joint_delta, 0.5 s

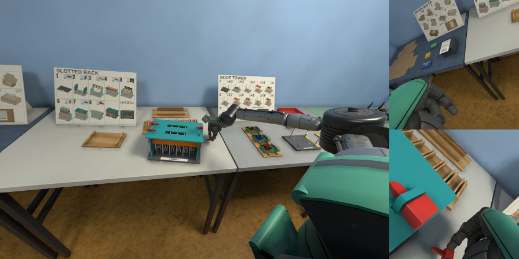R joints 99 84 -111 87 66 -40 41, 519 -553 839, 0 0 -100, 91 -40 0, 3, tips 15 33 124, 18 58 126, 6 44 67, -9 40 58, -21 39 53. L joints 96 101 -55 129 95 -84 30, 376 358 1126, -1 -1 -100, -100 0 1, 19, tips 15 -23 124, 15 -71 125, 7 -43 74, -10 -40 66, -21 -39 60. Torso joints 235. Base. Head -40 29. Camera 130 -59 1304, 60 -57 -57, -64 -76 9

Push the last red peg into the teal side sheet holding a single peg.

R581572623657474252563497t502518494i501484493m500501496r499502498l500501498 L500500500500500500500501t500499500i500500500m500500500r500500500l500500500 B500500500 E501500
